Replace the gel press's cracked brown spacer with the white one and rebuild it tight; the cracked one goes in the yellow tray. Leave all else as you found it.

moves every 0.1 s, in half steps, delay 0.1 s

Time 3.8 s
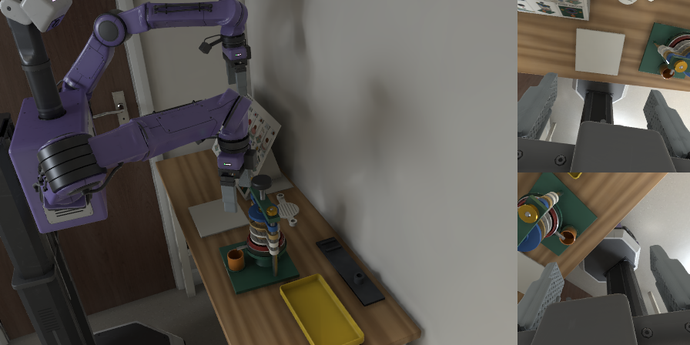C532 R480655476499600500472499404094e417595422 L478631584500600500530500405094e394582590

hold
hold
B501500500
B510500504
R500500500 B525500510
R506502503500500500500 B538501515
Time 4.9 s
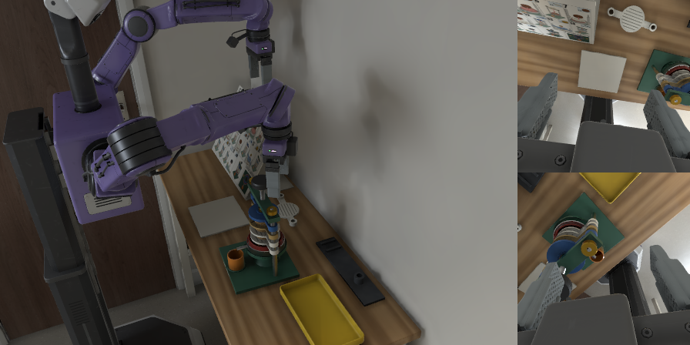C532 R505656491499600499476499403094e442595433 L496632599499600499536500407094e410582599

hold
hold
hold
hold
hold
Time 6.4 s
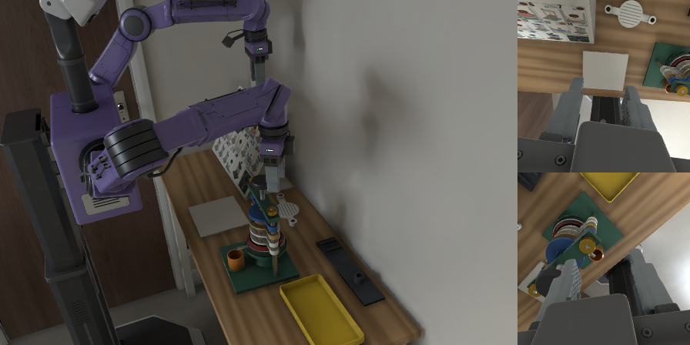C532 R502656490500600500476500403054e442596432 L493632595500600500521500402042e409582599

R499510510e510514495 L494536438500622500500
R495512512e512514497 L492538434500628500500
R493512514e512514497 L492536432500630500500
R493516516e512514497 L492536432500632500500
R493518518e514514499 L492536432498632500500
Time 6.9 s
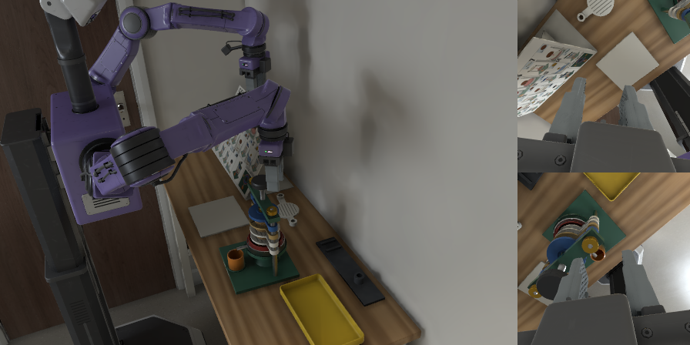C532 R502658492500600500476500403039e445599431 L492639583500600500438500422038e410582601

R493522520e514514501 L492536432498632500500
R491524521e514516499 L492536434498630500500
R491528521 L492538432500630500500
R493530518 L492536432500630500500
R495534514 L492536432500630500500
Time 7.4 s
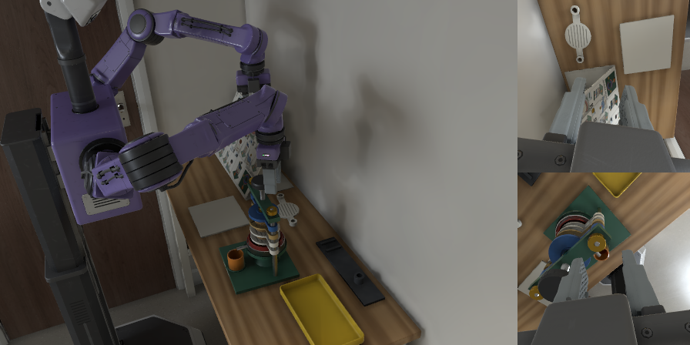C532 R500663497500600500476500403039e448602431 L490647568500600500400500507038e415587604

R497534510 L492536434500630500500
R496532508 L492538434498632500500
R496528506 L492538432498632500500e536548500
R498526504 L492536432498630500500e538552496
R498524502 L492536432498630500500e537554490
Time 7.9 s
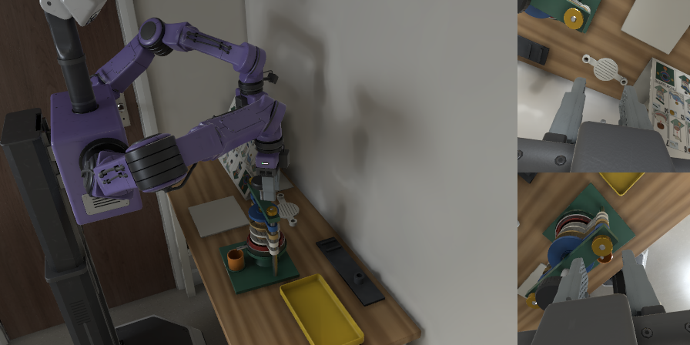C532 R499669499500600500476500403039e450603432 L489655554499600500450499586038e422595603

R500520500 L492536434498630498500e537554484
R500518500 L492540436500626498500e531554482
R500514500 L493556446500604498500
R500512500 L494570460500576500500
R500508500 L497570478498544500500
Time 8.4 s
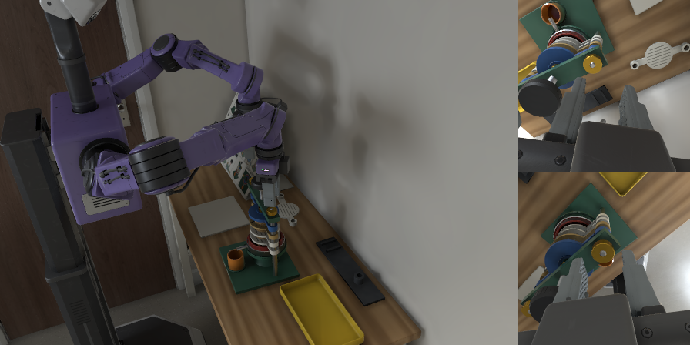C532 R499674499500600500476500403039e451604432 L487664540500600500539500592038e429607600

L499558490
L500536498
L498518500500502500500
hold
hold
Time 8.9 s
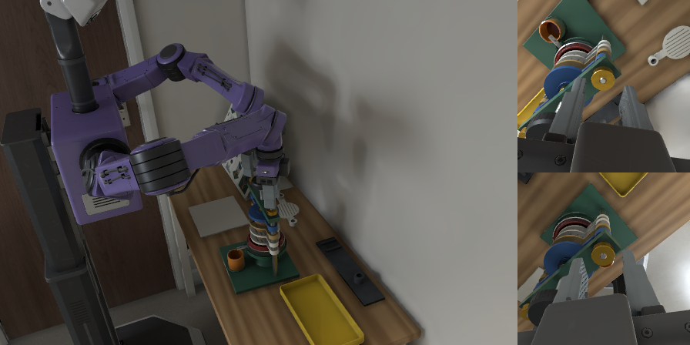C532 R499675499500600500476500403039e451605432 L487675537500600500556500583038e432613600

hold
hold
R498510502 L500508500
R498522504 L500520500500498500500
R498536504e512516499 L500536500
R498544502 L500544500
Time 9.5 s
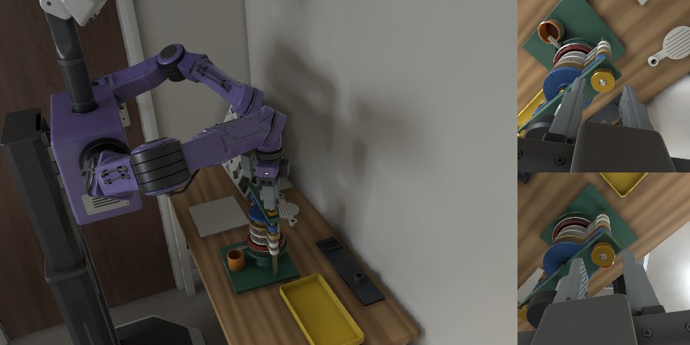C532 R499676499500600500476500403039e451605433 L487676537500600500556500583038e432613600

R498542502 L500542500
R498534502 L498534500
R498520500 L498520500
hold
R500502500
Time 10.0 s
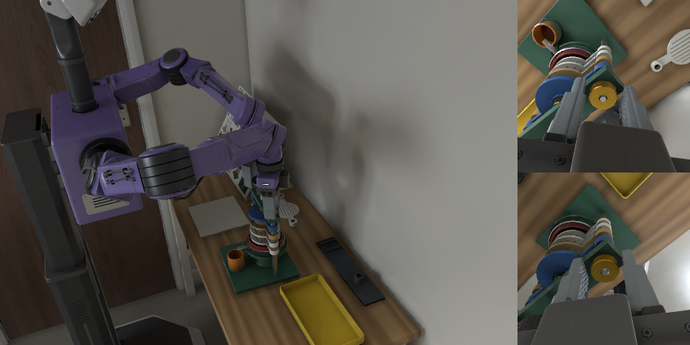C532 R499684500500600500476500403039e453608433 L487684537500600500556500583038e433616600

hold
R502500500500500500480 L500500500500500500480
hold
hold
hold
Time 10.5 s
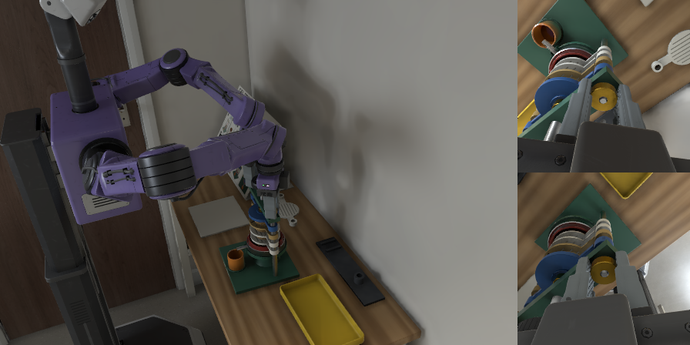C532 R499685500500600500476500403026e453608433 L487685537500600500556500583026e433616600

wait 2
R500498502500454500490 L500500502500454500500e496490498
R500498502500408500500 L500500502500406500500
R500498502500372500500 L500500502500372500500
R500498500502362500500e505536486 L500500502500360500500e485460477
R500498500502358500500 L500500502500358500500
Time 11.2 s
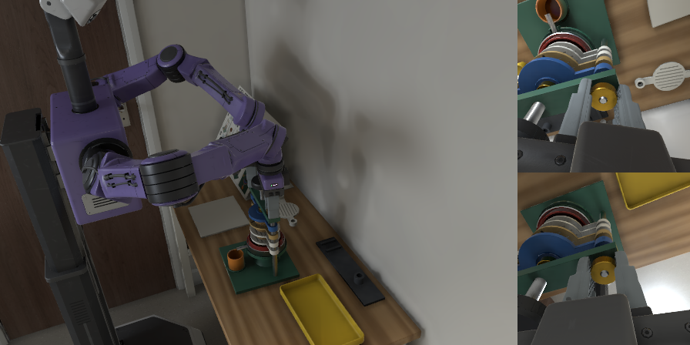C532 R499685500500600500527500404025e454611432 L487685537500600500507500600026e432613598

R500498500502358500500 L500498502502358500500
R500498500502358500500e503532490 L500498502502358500500
R500498500500358500500 L500498502502358500500
R500498500500358500500 L500498502502358500500e486474473
R500498500502358500500 L500498502502358500500e493488486
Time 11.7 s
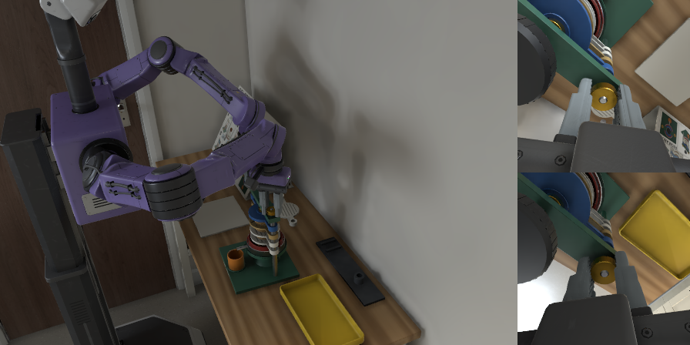C532 R499685500500600500597500476025e455617430 L487684537500600499417500556026e428605592

R502498500502358500500 L500498502502358500500e498496494
R502498500500358500500 L500498502500358500500e500500498
R502498500500358500500 L500498502500358500500e500498498
R502498500500358500500 L500498502500358500500e500498498
R504498500500358500500 L500498502500358500500e502500500
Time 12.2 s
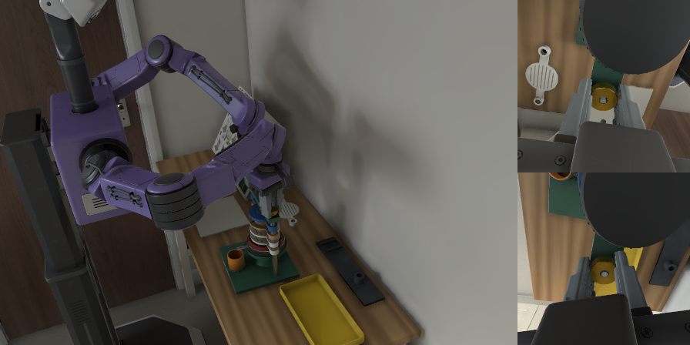C532 R499685500500600500577500564025e456622428 L487684537500600500406500466026e427603590

R504498500500358500500 L500498502500358500500e500500500
R504498500500358500500 L500498500500358500500e502502500
R504498500502358500500 L500498500500358500500e498498498
R504498500502358500500 L500498500500358500500e498496496
R504498502502358500500 L500498502500358500500e498496496
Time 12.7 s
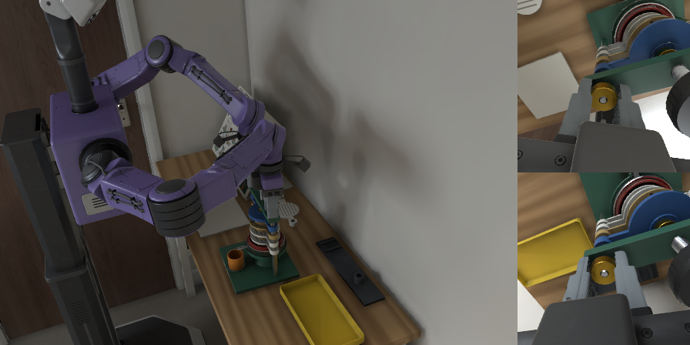C532 R499684500499600500472500596025e456625428 L487684537500600500493500400026e427603590

R504498502502358500500 L500498502500358500500e498498500
R504498502502366500500 L500498502500366500500e498498498
R504498502502406500500 L500498502500404500500
R502498502502450500500
L500498502500482500500
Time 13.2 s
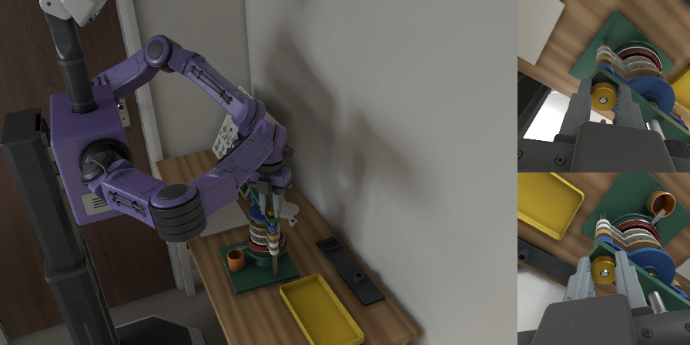C532 R499684499500600499407500538025e456627428 L487684537500600500574500433026e427603589

hold
hold
hold
R502498504502548500513 L500498502500548500512
R502498504502594500500 L500498502500594500500e516524529
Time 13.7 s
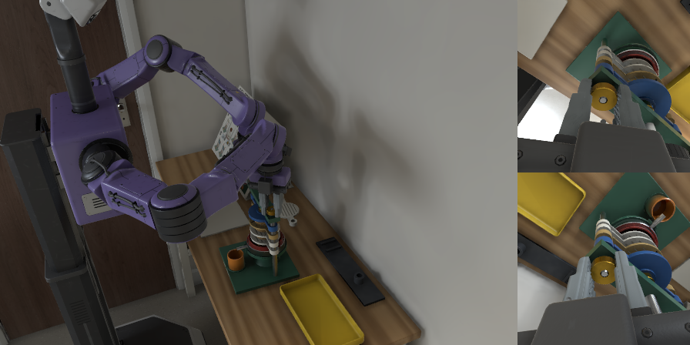C532 R499684499500600499406500535025e456627428 L487684537500600500577500436026e427602589

R502498504500628500500 L500500500498628500500
R500502502500640500500 L500502500498638500500
R500500500500642500500 L500502500500642500500e520540533
R498500500500642500500e498492500 L500500500500642500500
R498500500500642500500 L498500500500642500500
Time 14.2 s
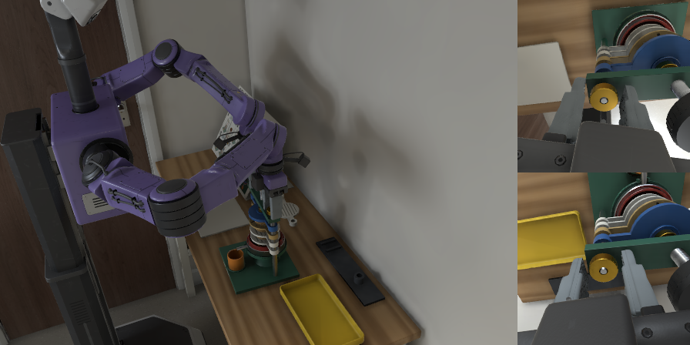C532 R499684500500600500472500596038e456625428 L487684537500600500494500400038e430608595

R500500500500642500500 L500500502500640500500
R500500500498642500500 L500500502500642500500e513542521
R500498500498642500500 L500500500500642500500
R500498500500642500500e500486504 L500500500500642500500e513548515
R500498500500642500500 L500500500500640498500
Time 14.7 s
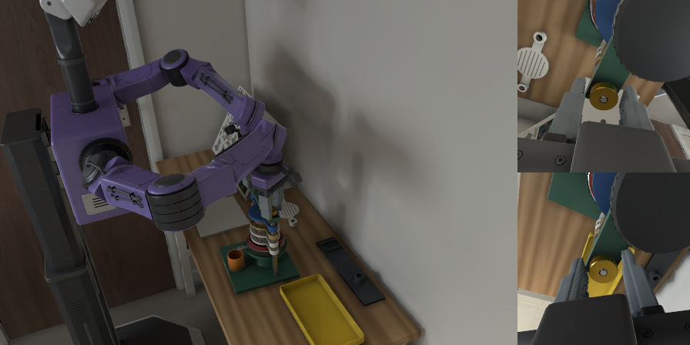C532 R499684500500600500561500579038e456622428 L487684537499600500415499447038e433617601

R500500500500642500500 L500500500500640498500e509548515
R498500500500642502500 L500500500500642498500
R498500502500642500500 L500500500500642500500e506546508
R500500500500642500500 L500500500500642500500e506544504
R500500500500642500500 L498500500500642500500e504548506
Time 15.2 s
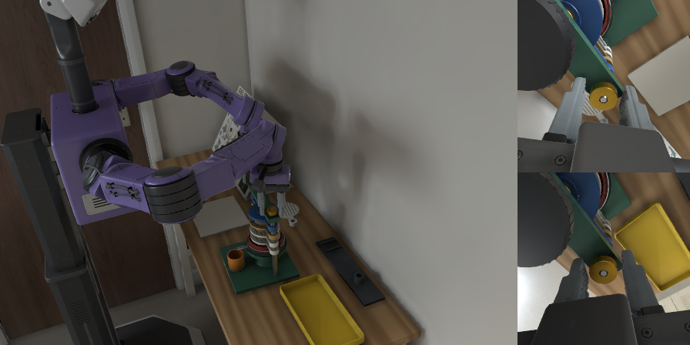C532 R499684500500600500597500476038e455618429 L487684537500600500417500555038e435627603

R500500500500642500500 L500500500500642500500
R500498500500642502500e496474508 L500500500500642500500e502544500
R500500500500642502500 L500500500500640498500
R500500500500642500500e495472510 L498500500500640498500e502546496
R498500500500634500500 L500498500500634500500
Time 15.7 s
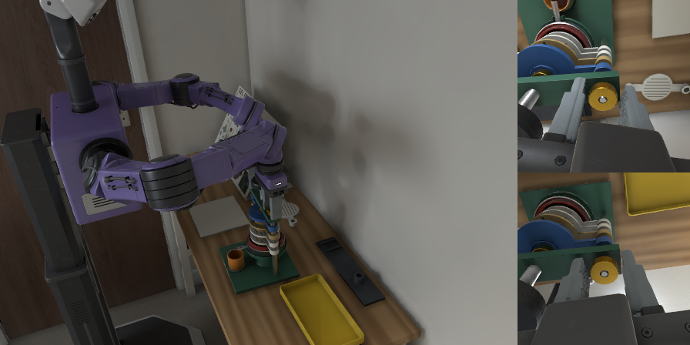C532 R499684500500600500528500404038e454613431 L487684537500600500506500600038e436636603

R498498500500594500500 L500500502500596500500
R498498500500542500480 L500500500500544500480
R500500500500470500500e504512496 L500500500500470500500e500496502
R500500500500414500500 L500500500500412500500
R500500500500376500500 L502498502500376500500e500466504
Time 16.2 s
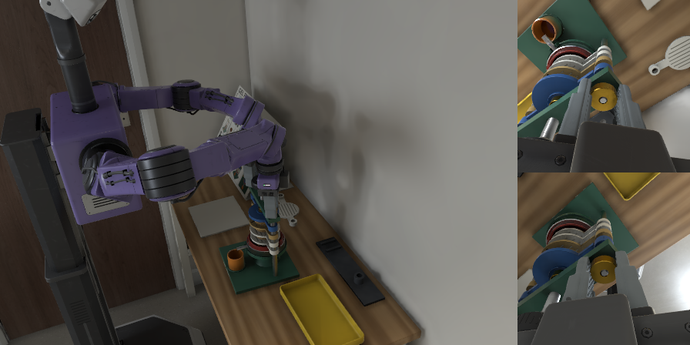C532 R499684500500600500490500401026e453609432 L487684537500600500543500590027e436641603

R500500500500362500500 L502498502500362500500
R500500500500358500500e505534490 L502498502500358500500e498458502
R500500500500358500500 L502498502500356500500
R500500500500358500500 L502498502500356500500e496456500
R500500500500358500500 L502498502500356500500
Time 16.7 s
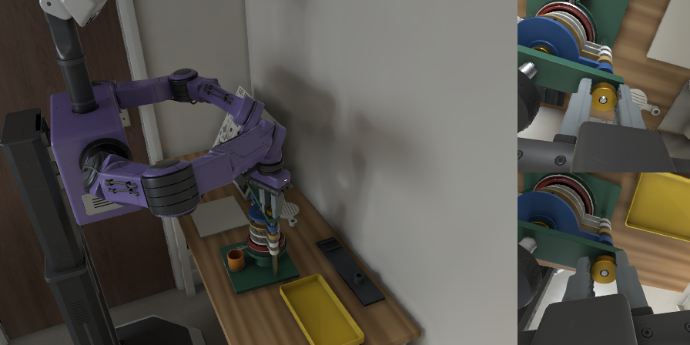C532 R499684500500600500572500430026e455615430 L487684537500600500457500590027e436633604

R500500500500358500500e504526492 L502498502502358500500e494456494
R500500500500358500500 L502498502502358500500
R500500500500358500500 L500498502502358500500e491456491
R500500500500358500500 L500498502500356500500
R500500500500358500500 L500498502500356500500e491456487
